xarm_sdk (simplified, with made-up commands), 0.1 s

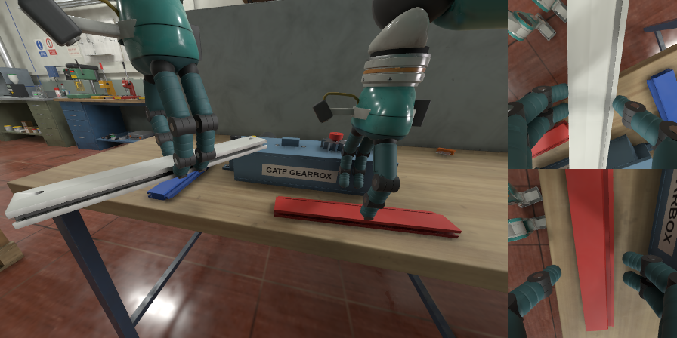R 439 -162 911, 1 0 -100, 98 -21 1, 65, tips 0 -42 145, 12 39 147, -12 41 147. L 407 90 982, -1 0 -100, 72 69 -1, 42, tips 0 30 145, 12 -30 146, -12 -30 146. Base. Head 0 24. Camera 200 0 1054, 91 0 -41, 0 -100 0
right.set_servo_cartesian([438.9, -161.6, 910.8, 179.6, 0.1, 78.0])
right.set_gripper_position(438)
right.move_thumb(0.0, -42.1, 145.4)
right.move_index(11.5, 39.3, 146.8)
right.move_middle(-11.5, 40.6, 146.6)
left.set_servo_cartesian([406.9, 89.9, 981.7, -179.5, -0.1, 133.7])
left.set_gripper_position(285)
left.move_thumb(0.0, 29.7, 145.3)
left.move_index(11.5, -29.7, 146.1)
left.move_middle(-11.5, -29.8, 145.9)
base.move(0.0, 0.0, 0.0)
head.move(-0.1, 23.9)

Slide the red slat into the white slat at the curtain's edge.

right.set_servo_cartesian([439.4, -167.1, 906.3, 179.8, 0.1, 78.3])
right.set_gripper_position(414)
right.move_thumb(0.0, -41.4, 145.3)
right.move_index(11.5, 39.3, 146.7)
right.move_middle(-11.5, 39.5, 146.5)
left.set_servo_cartesian([406.6, 90.0, 982.2, -179.5, -0.1, 133.7])
left.set_gripper_position(186)
left.move_thumb(0.0, 3.4, 136.4)
left.move_index(11.5, -7.5, 139.4)
left.move_middle(-11.5, -8.5, 139.3)
base.move(0.0, -0.1, 0.0)
head.move(-0.3, 23.9)
